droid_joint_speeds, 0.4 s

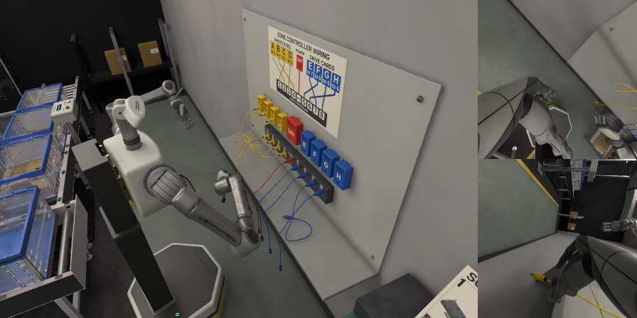R joints 26 36 -49 119 -155 38 131, 507 27 750, 84 17 -52, -19 98 2, 10, tips 17 32 122, 18 70 124, 7 47 80, -11 44 71. L joints 11 86 -5 92 -61 89 -109, 463 408 990, -23 -89 -38, -37 -28 89, 104, tips 9 10 133, 25 -112 135, 6 -113 135, -11 -113 131. Torso joints 630. Base. Camera -129 -1095 1856, 42 68 -60, 81 -58 -10

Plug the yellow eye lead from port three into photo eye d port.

[-0.02, -0.01, 0.03, -0.01, 0.00, 0.00, -0.01, 0.90, 0.000, 0.000, 0.000, 0.000, 0.000, 0.000, 0.000, 0.000, 0.000, 0.000, 0.000, 0.000, 0.00, 0.00, 0.00, 0.00, 0.00, 0.00, 0.00, 0.00, 0.000, 0.000, 0.000, 0.000, 0.000, 0.000, 0.000, 0.000, 0.000, 0.000, 0.000, 0.000, -0.001, 0.000, 0.000, 0.000]
